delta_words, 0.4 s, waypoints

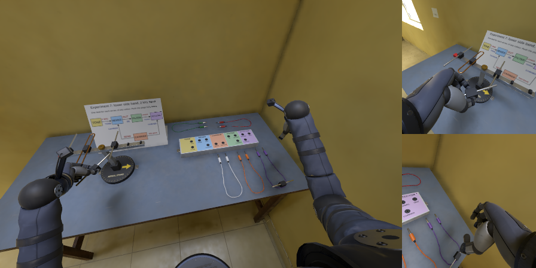R 393 496 480, 0 100 0, 80 0 60, 25, tips 16 19 107, 16 74 107, 6 44 74, -10 41 66, -22 39 59. L -423 512 310, 30 79 53, 90 -5 -43, 8, tips 15 -31 124, 15 -62 125, 7 -45 62, -10 -43 56, -22 -42 51. Base. Head -12 45. Camera 755, 0 71 70, 100 0 0

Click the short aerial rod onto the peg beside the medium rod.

R right 0 tipaway 0 open 1t500500499i501500500m500500500r500500500l500500500 L right 43 up 16 away 89 tipnear 1 ccw 21 close 8t502479493i503519492m500500500r500500500l500500500 B500500500
